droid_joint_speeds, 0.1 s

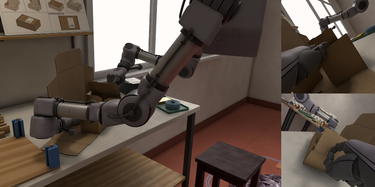R joints 19 23 86 82 -95 -68, 490 -241 72, -4 38 -92, 18 91 37, 0, tips 32 78 94, 27 113 120, 5 40 64, -11 37 59, -27 36 55. L joints 27 3 61 76 -90 -86, 515 74 9, -6 -59 -81, -10 81 -58, 29, tips 53 -104 74, 30 -143 97, 5 -154 102, -20 -145 97, -44 -121 85. Torso joints 454. Base. Camera 9 912 472, 28 -91 -31, -95 -30 3

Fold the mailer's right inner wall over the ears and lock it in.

[0.31, -0.20, -0.08, -0.19, -0.41, -0.42, 1.00, 0.000, 0.000, 0.000, 0.000, 0.000, 0.000, 0.000, 0.000, 0.000, 0.000, 0.000, 0.000, 0.000, 0.000, 0.000, 0.00, 0.00, 0.00, 0.00, 0.00, 0.00, 0.65, 0.000, 0.000, 0.000, 0.000, 0.000, 0.000, 0.000, 0.000, 0.000, 0.000, 0.000, 0.000, 0.000, 0.000, 0.000, 0.000, 0.000, 0.000, 0.00]
